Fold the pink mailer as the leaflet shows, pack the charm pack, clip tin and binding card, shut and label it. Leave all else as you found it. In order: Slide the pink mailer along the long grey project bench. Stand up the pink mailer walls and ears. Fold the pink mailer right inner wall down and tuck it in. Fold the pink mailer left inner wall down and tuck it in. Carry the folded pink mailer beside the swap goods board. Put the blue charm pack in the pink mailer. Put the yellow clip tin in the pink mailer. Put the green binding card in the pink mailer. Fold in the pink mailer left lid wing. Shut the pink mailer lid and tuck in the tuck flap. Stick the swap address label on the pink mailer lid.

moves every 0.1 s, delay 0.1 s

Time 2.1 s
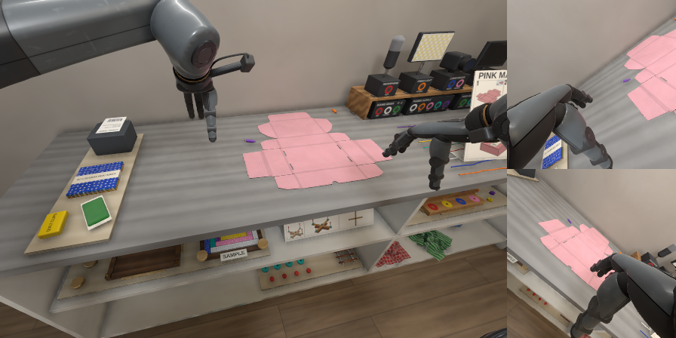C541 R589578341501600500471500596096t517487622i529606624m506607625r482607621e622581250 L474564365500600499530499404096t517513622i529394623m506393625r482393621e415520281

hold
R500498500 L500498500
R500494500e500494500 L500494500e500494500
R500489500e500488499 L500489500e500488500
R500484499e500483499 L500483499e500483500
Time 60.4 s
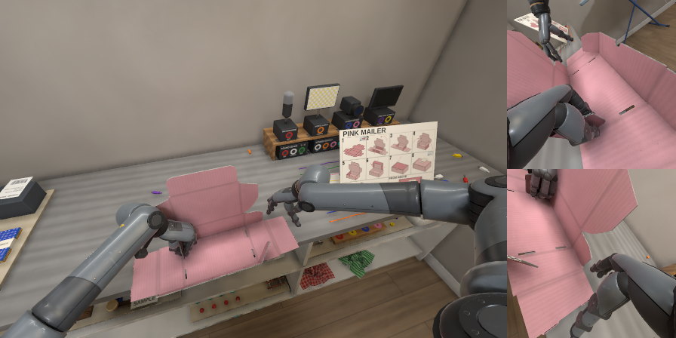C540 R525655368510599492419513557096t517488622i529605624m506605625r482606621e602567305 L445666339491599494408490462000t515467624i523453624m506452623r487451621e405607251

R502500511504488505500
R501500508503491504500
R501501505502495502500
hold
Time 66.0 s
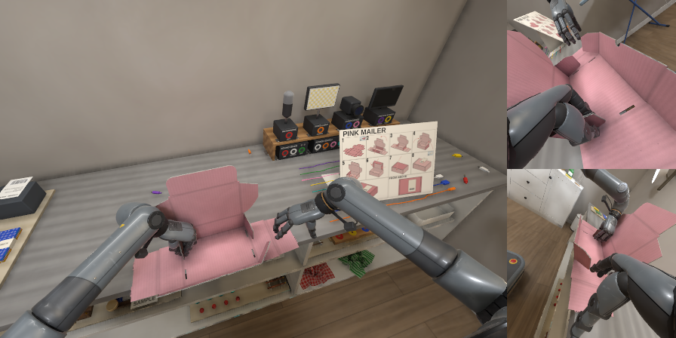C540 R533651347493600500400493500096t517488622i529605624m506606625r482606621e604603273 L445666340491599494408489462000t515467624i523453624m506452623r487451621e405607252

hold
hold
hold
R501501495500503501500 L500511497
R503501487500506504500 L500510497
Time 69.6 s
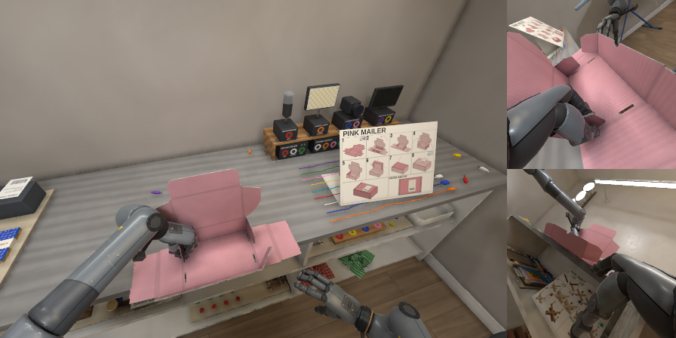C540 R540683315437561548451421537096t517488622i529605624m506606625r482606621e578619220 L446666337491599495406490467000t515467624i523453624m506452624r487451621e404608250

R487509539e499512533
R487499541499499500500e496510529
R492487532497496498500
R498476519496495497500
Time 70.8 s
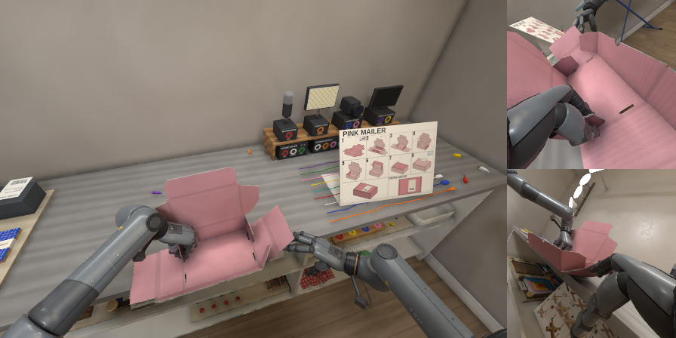C540 R532657332435574516439437548096t517488622i529603625m506606625r482606621e602608235 L446666337492600495406490466000t515467624i523454624m506452623r487451621e404608250

R474482499485506504500i500504499
R471486496487508506500
R469491492490510509500i500504498
R468495489492511510500
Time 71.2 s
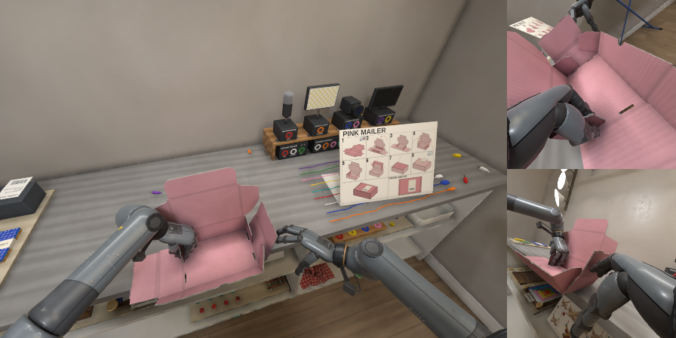C540 R521650330431572506448445565096t517488622i529604624m506606625r482606621e606605236 L446666337491600495406490466000t515467624i523454624m506452623r487451621e404608250

R466499487495511510500 L499513497
R467503488497510510500i501505498
R471504491498508508500i501506498
R476504495499506506500
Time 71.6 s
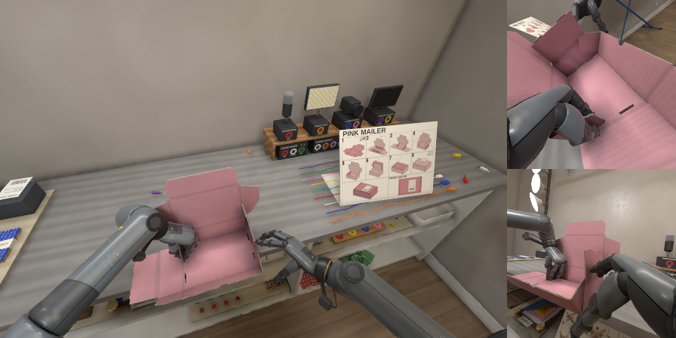C540 R507648325422561513468444576096t517488622i529603624m506606625r482606621e600608230 L446666337491599495406490467000t515468624i523454623m506452623r487451621e404608250

R482503504499503503500
R488503514
R490502520499499499500e501506523
R491503523i500498500m500499500e492511517
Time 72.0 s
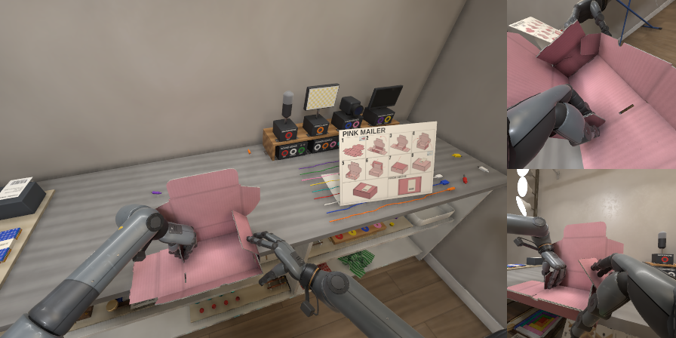C540 R501648327420558516475443578096t517487622i529609622m506607624r482606621e598611234 L446666337491599495406490467000t515467624i523453624m506452623r487451621e404608250

R492503524498499499500t499501501i500498501e487513515
R492503523i500497501m500498501
R493503520t499502501
R495504515498500498500i500497501
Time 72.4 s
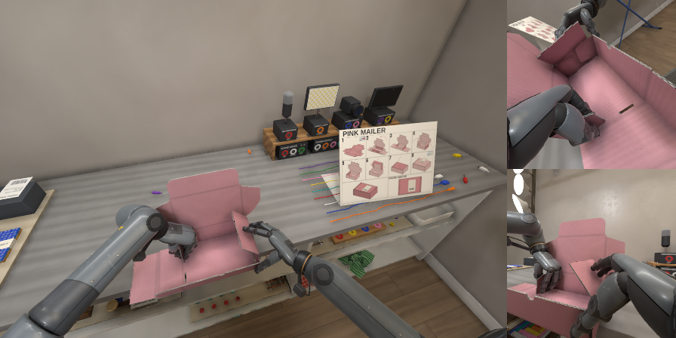C540 R498648336420558515474444579096t517487622i529607623m506607624r482606621e594616240 L446666337491599495406490467000t515467624i523453624m506452623r487451621e404608250

R497504510t499503501i500498501
Rt499504501i500498501
Rt500505501
Rt500505502i500498501
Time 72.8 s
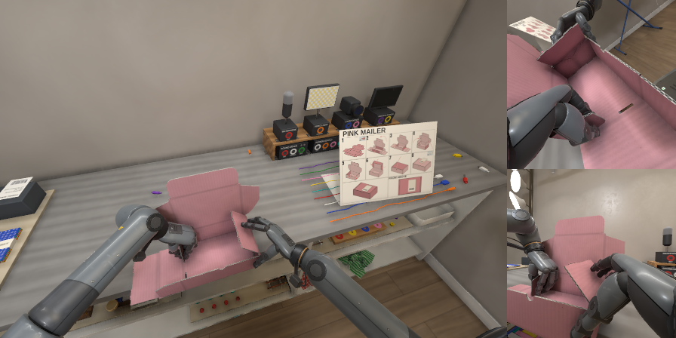C540 R497648338420559515474445580096t517486621i529606623m506606625r482606621e592617240 L446666337491599495406490466000t515467624i523453624m506452624r487451621e404608250

Rt500506502i500498501
hold
R498503503499498498500i500498501
R497503504497496496500t500507502
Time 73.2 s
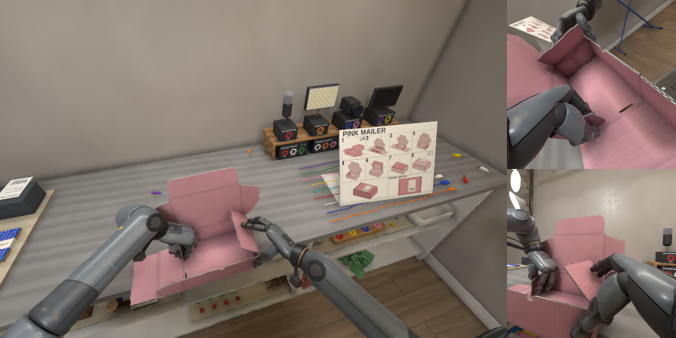C540 R497648338421559514474446580096t517486621i529605624m506606625r482606621e592617241 L446666337491599495406490466000t515467624i523453624m506452624r487451621e404608250

R496501505495493493500
R494500505494491491500t500507502m500498500
R493499504493489488500
R494498503493489486500t501505502i500501500
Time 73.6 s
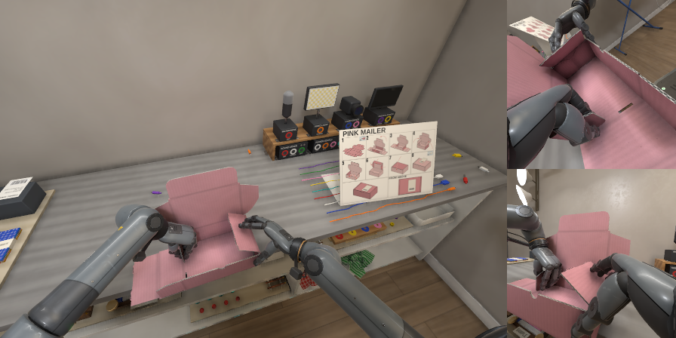C540 R496647339426567503461454580096t516489622i529604624m506608624r482607621e590619245 L446666337491599495406490466000t515467624i523453624m506452623r487451621e404608250

R495499503494489486500
R495500503495489486500t501504501m500496500r500497501
R498502504498489487500t500503501
R501504505501487490500r500495502
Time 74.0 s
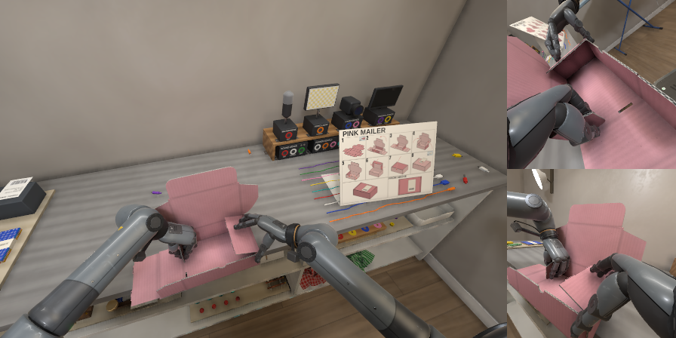C540 R495646339441580490443467575096t518490623i529604624m506604624r482609620e592618255 L446666337491599495406490466000t515467624i523453624m506452623r487451621e404608250

R505505505504485492500m500501501
R508506506505485494500t498501500m500502500r501494502
R508506507506485495500t497501500m500502500
R508506506507484495500t497500500r501494502
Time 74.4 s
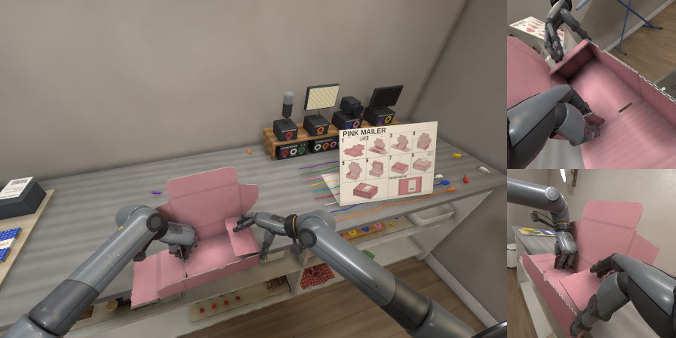C540 R498647339451586487427467560096t518491623i529603624m506605625r482608621e597613264 L446666337491599495406490466000t515467624i523453624m506452623r487451621e404608250

R507506505506486495500t499498499
R506505504503490496500t500497499r501495502
R504505503501494497500
Rt501499500
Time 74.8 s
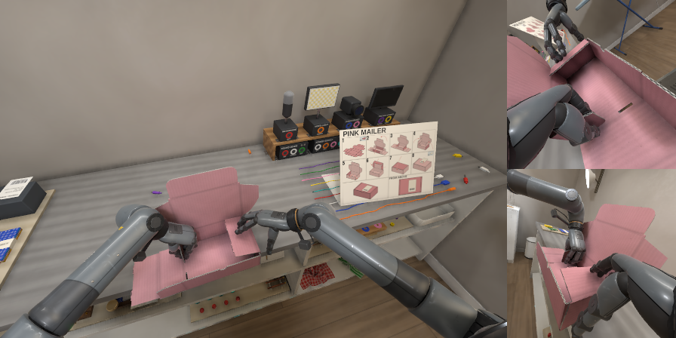C540 R500648341457589487417466544096t516489622i529603624m506606624r482607621e598610269 L446666337491599495406490466000t515467624i523453624m506452623r487451621e404608250

Rr501495501
hold
Rt500502501i500501500m500498501
R502504502500497498500t500507501i499495500m500493500r501493500
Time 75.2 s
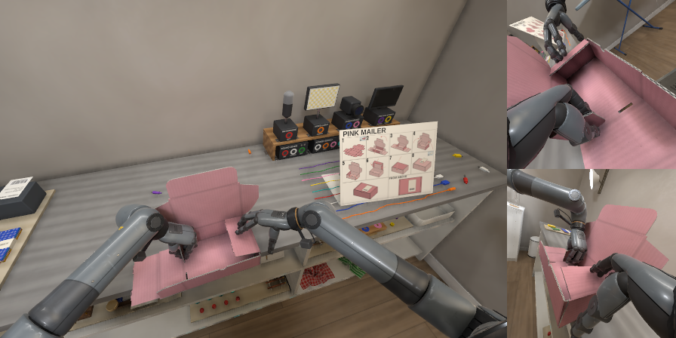C540 R500648341457589487416466543096t517489622i529604624m506606624r482606621e598610269 L446666337491599495406490466000t515467624i523453624m506452623r487451621e404608250

R502505504501494498500t500512501i499489500m500487500r501489500
R502505506503491499500t500512501i499487500r501488500
R503505507504488499500i499488500m500487501r501487500
R504505508505486499500i499488500m500487500r501487500
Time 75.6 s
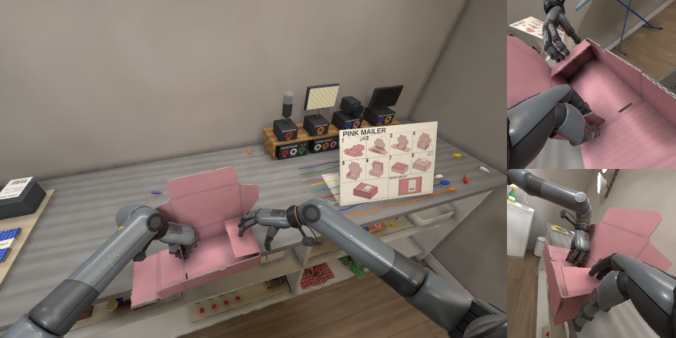C540 R501649342459590487412464530075t517501625i527590625m506596624r483597621e597609273 L446666337491599495406490466000t515467624i523453624m506452623r487451621e404608250

R504505509506485499500i499488500m500488500r501487500
R504505509506484499500t500502498i500495500m500488500r501487501
R504506509506484499500t500508499i500495500m500488500r501487501
R504506509506485499500t500510500m500488500r501489500
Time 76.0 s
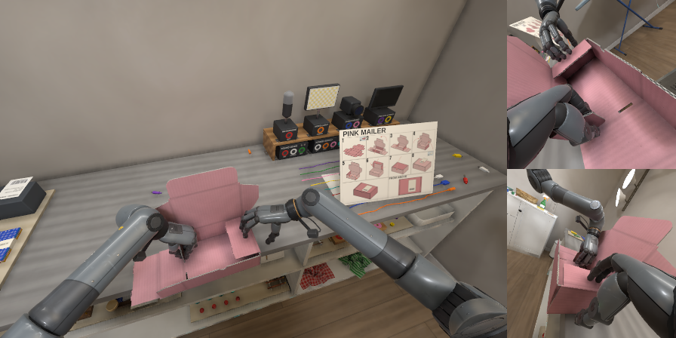C540 R501649345461591488408461505061t517506624i527580625m506587625r484586621e594609280 L446666337491599495406490466000t515467624i523453624m506452623r487451621e404608250

R504506509506485499500t500510500m500495500r500495500
R503506508505486499500t500504500m500499500r500499500
R502506507505488499500t500503500r500502500
R499505506503492500500i500498500m500498500r500499500
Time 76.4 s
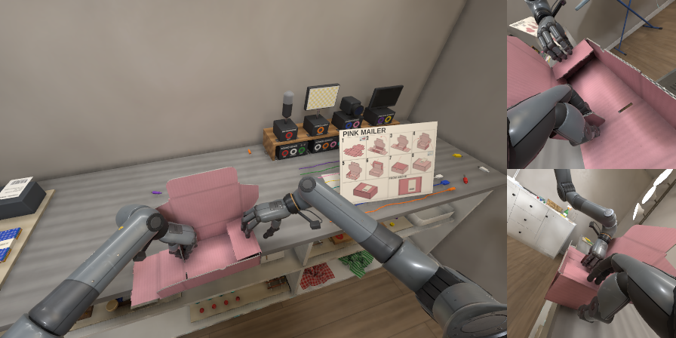C540 R502650347462592489409461483050t517514624i526578625m506584625r484582621e590608287 L446666337491599495406490466000t515467624i523453624m506452623r487451621e404608250

R496504504502495501500t500504500i500495500m500497500r500499500
R494505502501497501500
R493505502500498501500r500499500
R493504502500498501500
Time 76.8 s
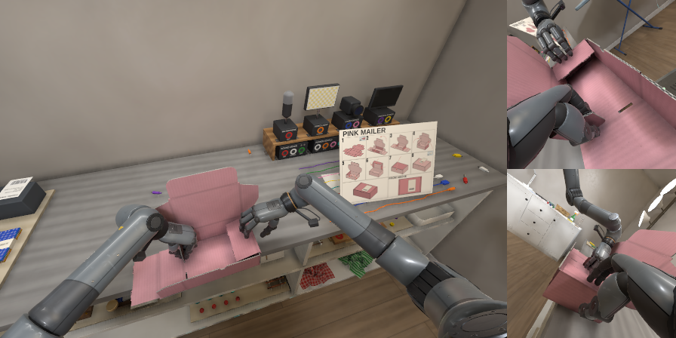C540 R499651347460591488412459477044t517517624i526575625m506581625r484581621e587608288 L446666337491599495406490466000t515467624i523453624m506452623r487451621e404608250

R493504502501498502500t499499500i500503500m500496500r500497500
R492507502501498499500i500504500
R490510502502498493500i500505500
R489513502504498487500t500499500r500499500
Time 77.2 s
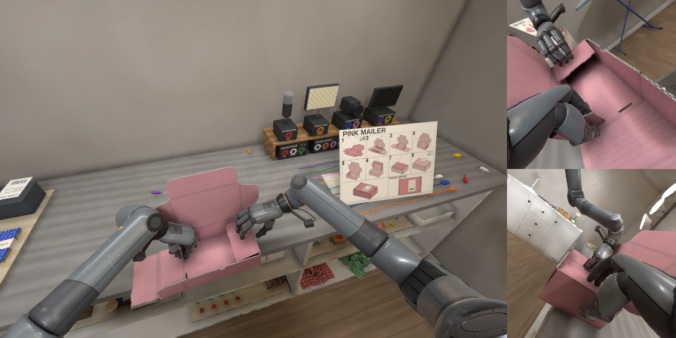C540 R496652347463592489412461474045t517517624i526578625m506579624r485578621e584609290 L446666337491599495406490466000t515467624i523453624m506452623r487451621e404608250

R490516503505497483500i500501500m500498500
R491517503505497481500i500499500
R493517503505497481500
R494515503505498484500m500497500
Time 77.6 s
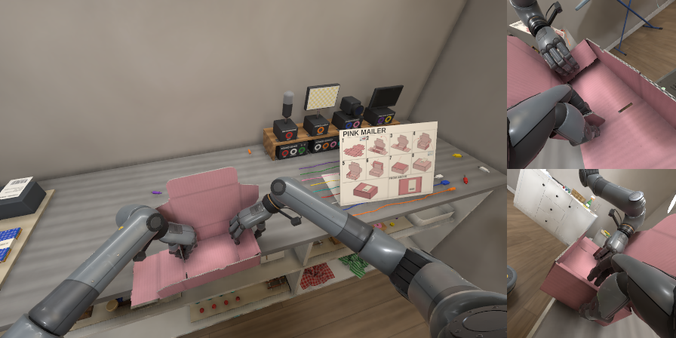C540 R493659348488599496406487468046t517516624i526578625m506578624r485578621e581606296 L446666337491599495406490466000t515467624i523453624m506452623r487451621e404608250

R496511503504498487500i500499500
R498507502502499492500
R499504502501500497500
hold
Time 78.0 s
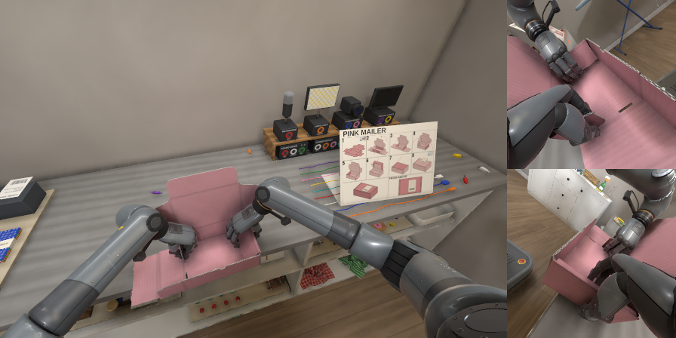C540 R492662348500600500406500467045t517516624i526578625m506577624r485578621e578605299 L446666337491599495406490466000t515467624i523453624m506452623r487451621e404608250

hold
Rt500504500i500497500r500496500
R501502503t500505500i500495500m500500501r500495500
R503502504500499499500t500500499r500495500
R504501504t500507499m500497500r500496500
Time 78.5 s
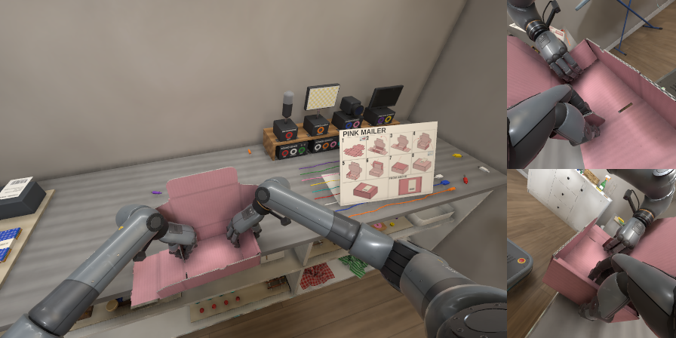C540 R493662349500600500406500467042t517518624i526575625m506577625r485575621e578605299 L446666337491599495406490466000t515467624i523453624m506452623r487451621e404608250

R504501504500499500500t501516497i499492498m500495498r500497499
R504501505t501510499i500495499m500497499
R503501504499499500500i500495499m500496499
R502501503t500503500i500495500m500497500
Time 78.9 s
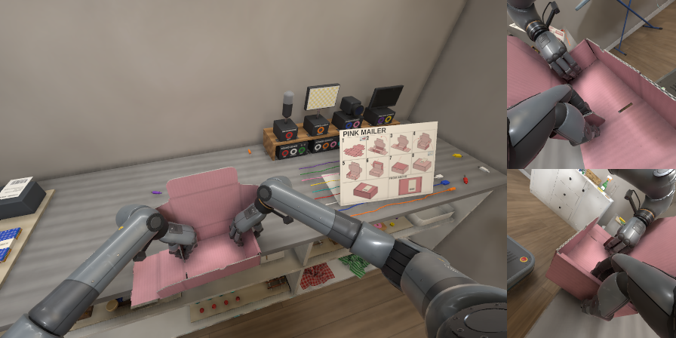C540 R494662350500600500406500465029t517527622i526572624m506573624r485572621e579605299 L446666337491599495406490466000t515467624i523453624m506452623r487451621e404608250

Rt500504499i499493499m500496499
R502501503t500505499i499493499m500496500
Rt500507499i499493499m500496500
Rt500507499i499492499m500495500
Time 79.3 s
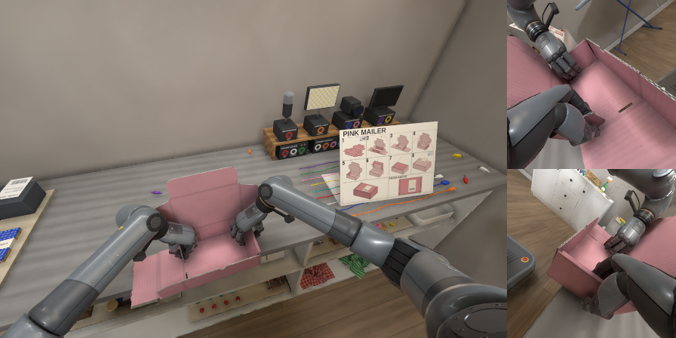C540 R495662350500600500406500465025t518529622i526570624m506571624r485571620e579605299 L446666337491599495406490466000t515467624i523453624m506452623r487451621e404608250

R501501502t500508498i499491498m500494499r500499500
R502501502500500500500t501510497i499489497m500493498
R502501503499500502500t501511497i499488497m500493498
R503501503498500505500t501512497m500492498r500499500
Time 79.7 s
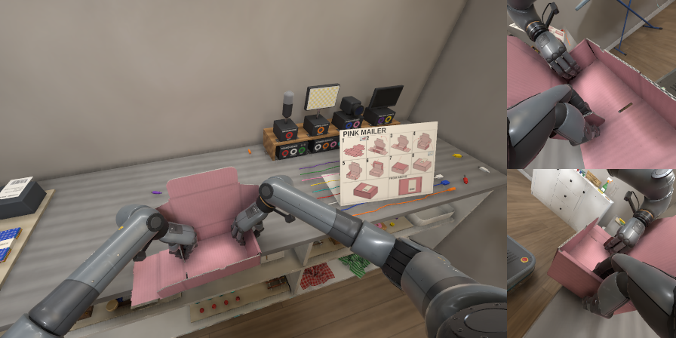C540 R495662350498600499406498465022t517531622i526570625m506570625r485571620e579605299 L446666337491600495406490466000t515467624i523453624m506452623r487451621e405608250

R505501504497501508500t501513496i499488497
R506500504497501509500t501513496i499487497r500498500
R505500504497500508500t501513496i499486497m500491497
R503500504498500506500t502512496i499486496m500491497
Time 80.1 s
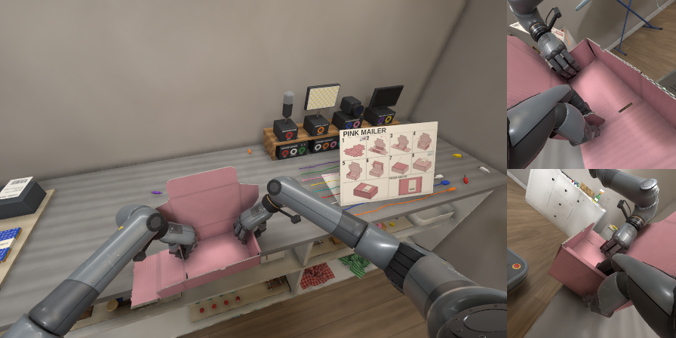C540 R496662351487599495407486465015t517536621i525567625m506568625r485569620e580606297 L446666337492600495406490466000t515467624i523453624m506452623r487451621e404608250

Rt502512496i499486496m500491497r500498500
Rt502512496i499486496m500491497r500498500
Rt502513496i499486496r500498500
Rt502514495i499487496m500492497r500498500
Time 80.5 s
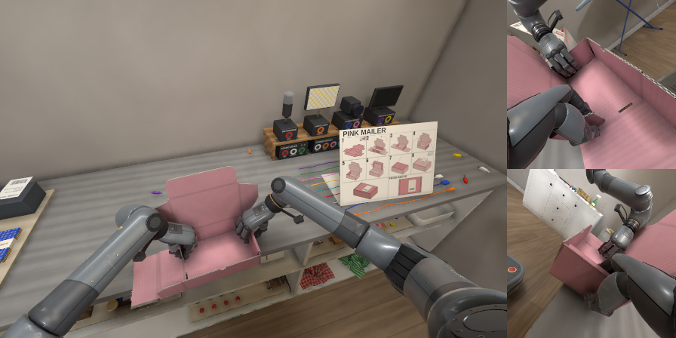C540 R497662351484599494408483465007t518539621i525562624m506563623r486567620e580606296 L446666337492600495406491466000t515467624i523453624m506452623r487451621e404608250

Rt502515495i499488496m500493498r500498500
R499500502499500502500t502516494i499488496r500498500
R499499502498500504500t502517493i499487495m500494498r500497500
R500499502497500507500t502518492i499485495m500493497
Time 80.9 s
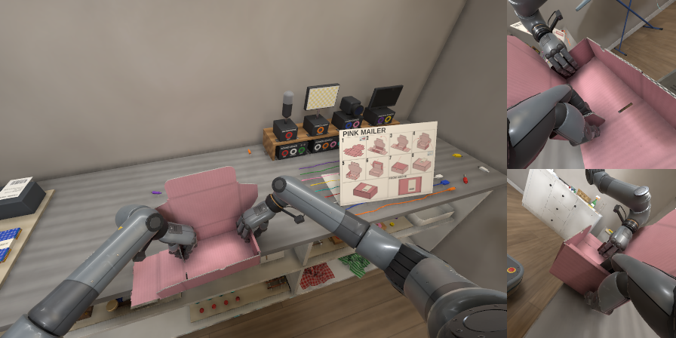C540 R497661351482598493408480465004t518540621i525560624m506561624r486565620e580606296 L446666337492600495406491466000t515467624i523453624m506452623r487451621e404608250

R500499502497500509500t503520491m500492497r500497499
R500500502497500509500t503520491i499484494m500491497r500497499
R500500502497501508500t503522490i499483493
R500499502498500506500
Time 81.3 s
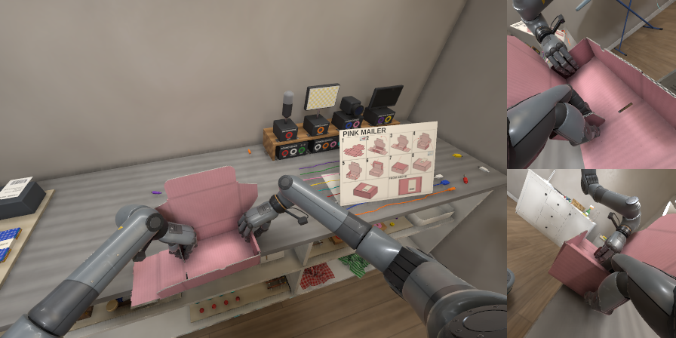C540 R497661351471595490411470467004t517539621i525559624m506560624r486562620e580608295 L446666337492600495406490466000t515467624i523453624m506452623r487451621e405608250

Rt504525488m500492496
Rt504526487
Rt504527487i499483493m500491496
Rt504528486m500491495 Lr500501500
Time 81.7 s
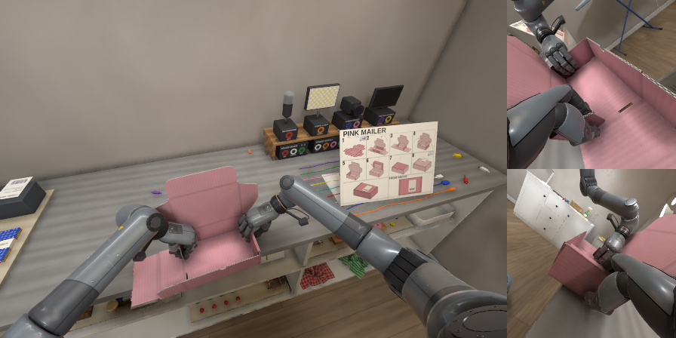C540 R497661351471595489411469467004t517539621i525559623m506559624r486562620e580608295 L446666337492600495406490466000t515467624i523453624m506452623r487451621e405608250

R500498501499500502500t504525489i499484494m500492496 L499512497t501493498i500502499
R499498501500500499500t503520491i499487495m500493496r500499500 L499510498t500501500i500499500m500499500r500499500
R498498501502499494500t503516494i499489496m500494497 L499507499r500498500
R497499501503499490500t502514495i499490497m500495497r500500501 L500503501t500501500i500497501m500498500r500497500
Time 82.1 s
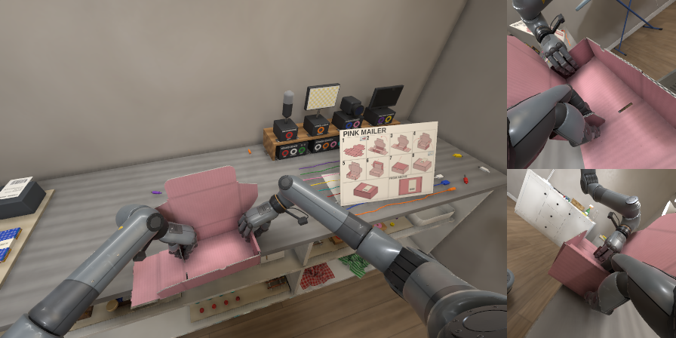C540 R497661351477597491409475466004t517539621i525559624m506560624r486562620e580607295 L446666337492599495406490466000t515469624i523454623m506452623r487451620e404608250

R497501501504499488500t502512496i499491497 L500501501t500502500i500496501m500497500r500497500
R496501500505499486500t502510496i500492497 L500500501t500502499i501492502m500496500r500496500
R497501499505499487500i500493498m500496498r500498499 L500499501t501507499i502483501m500486501r499492500
R498501499504499490500t501510496i500494498e498493508 L500497500t502512499i503472499m500483501r499487500
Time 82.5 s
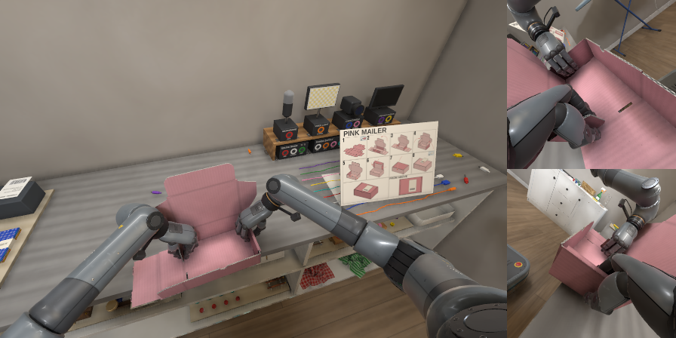C541 R497661351496600499407496464005t517538622i525558624m506559623r486562621e580604298 L446665337492599493406490467008t515473623i524451624m506447623r487446620e405607250

R498501499502499494500 L501490498t502512500i503469498m500485501r499483500
R499500500501500497500t501511497 L502480496t501507500i502478498m500489501
L502469495t500502501i500496501r499492501
L502462496t500499500i499505502
